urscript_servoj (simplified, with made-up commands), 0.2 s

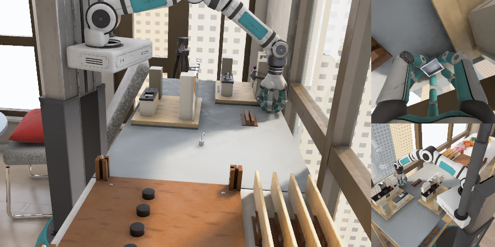R joints -24 65 61 0 53 4, 686 282 6, 0 0 -100, 94 35 0, 39, tips 0 -28 146, 28 -9 147, 16 22 146, -16 22 146, -30 -9 147. Torso joints 762. Base. Camera 880 -1241 518, -33 87 -37, 93 37 4
servoj([-0.4219, 1.1376, 1.0724, 0.0018, 0.9299, 0.0675])
rq_move(192)
set_thumb([0.000, -0.028, 0.146])
set_index([0.028, -0.009, 0.147])
set_middle([0.016, 0.022, 0.146])
set_ring([-0.016, 0.022, 0.146])
set_little([-0.030, -0.009, 0.147])
set_torso([0.762])
set_base([0.000, 0.000, 0.0000])

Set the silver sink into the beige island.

servoj([-0.4220, 1.1266, 1.0807, 0.0018, 0.9325, 0.0676])
rq_move(222)
set_thumb([0.000, -0.023, 0.144])
set_index([0.018, -0.006, 0.143])
set_middle([0.012, 0.016, 0.143])
set_ring([-0.012, 0.016, 0.143])
set_little([-0.021, -0.007, 0.144])
set_base([0.000, 0.000, 0.0001])
